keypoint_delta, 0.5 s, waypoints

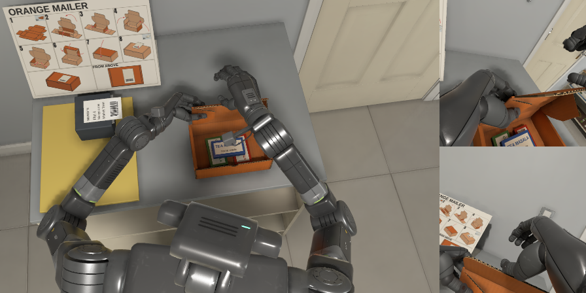R 26 954 601, -46 72 52, -15 -64 75, 37, tips 17 24 124, 21 75 125, 4 76 125, -13 76 122, -28 78 110. L -21 1073 599, 88 47 3, 3 -1 -100, 3, tips 13 -37 124, 21 -54 124, 5 -55 124, -12 -57 120, -28 -55 110. Base. Camera 2048, 2 91 42, 100 -2 0

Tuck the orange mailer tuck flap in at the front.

R502529488510518461503518490t496488501r500500499l500500500 L499504503500500503501500494t499478491i499509496m500508496r500500500l500501500 B500500500
